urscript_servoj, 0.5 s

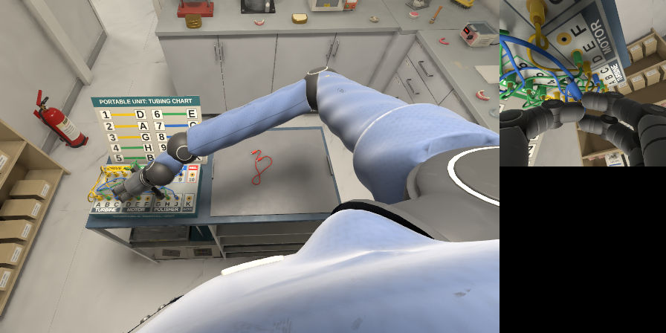R joints 60 26 -97 113 -23 -48 17, 650 193 147, 47 55 -69, -55 79 25, 0, tips 0 -10 159, 15 8 160, -15 5 161. Torso joints 925. Base. Head -25 58. Camera 119 -35 905, 47 -22 -85, -43 -90 0
servoj([1.0446, 0.4585, -1.6926, 1.9778, -0.3993, -0.8364, 0.2951])
rq_move(255)
set_thumb([0.000, -0.010, 0.159])
set_index([0.015, 0.008, 0.160])
set_middle([-0.015, 0.005, 0.161])
set_torso([0.925])
set_base([0.000, 0.000, 0.0000])
set_head([-0.4414, 1.0167])

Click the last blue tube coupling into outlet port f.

servoj([0.9898, 0.4814, -1.7415, 1.9449, -0.1955, -0.8043, 0.1553])
set_thumb([0.000, -0.006, 0.157])
set_index([0.015, 0.005, 0.159])
set_middle([-0.015, 0.001, 0.158])
set_torso([0.924])
set_base([0.000, 0.000, -0.0010])
set_head([-0.4394, 1.0165])
